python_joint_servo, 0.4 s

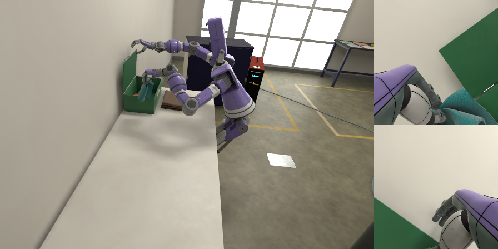R joints 131 42 -107 61 55 7 47, 793 -226 408, 77 31 -56, 52 21 83, 50, tips 15 15 124, 21 79 125, 4 79 125, -12 80 122. L joints 83 47 -35 118 32 -76 42, 607 194 317, 50 -4 -87, -86 7 -50, 4, tips 17 -33 125, 21 -51 126, 8 -52 126, -13 -48 121. Torso joints 417. Base. Camera 239 1727 991, 2 -84 -54, -99 -9 9
right.servo_j([2.292, 0.739, -1.869, 1.073, 0.962, 0.115, 0.828])
right.gripper.move(0.050)
right.move_thumb(0.015, 0.015, 0.124)
right.move_index(0.021, 0.079, 0.125)
right.move_middle(0.004, 0.079, 0.125)
right.move_ring(-0.012, 0.080, 0.122)
left.servo_j([1.448, 0.823, -0.609, 2.066, 0.564, -1.332, 0.739])
left.gripper.move(0.004)
left.move_thumb(0.017, -0.033, 0.125)
left.move_index(0.021, -0.051, 0.126)
left.move_middle(0.008, -0.052, 0.126)
left.move_ring(-0.013, -0.048, 0.121)
torso.move(0.417)
base.move(0.000, 0.000, 0.000)

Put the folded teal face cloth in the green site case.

right.servo_j([2.256, 0.657, -1.804, 1.069, 0.957, 0.085, 0.807])
right.gripper.move(0.049)
right.move_thumb(0.015, 0.015, 0.125)
right.move_index(0.021, 0.079, 0.126)
right.move_middle(0.004, 0.079, 0.126)
left.servo_j([1.447, 0.824, -0.608, 2.065, 0.566, -1.330, 0.738])
left.gripper.move(0.000)
left.move_thumb(0.020, -0.072, 0.106)
left.move_index(0.019, -0.028, 0.114)
left.move_middle(0.005, -0.040, 0.119)
left.move_ring(-0.013, -0.048, 0.122)
base.move(0.007, -0.011, -0.056)
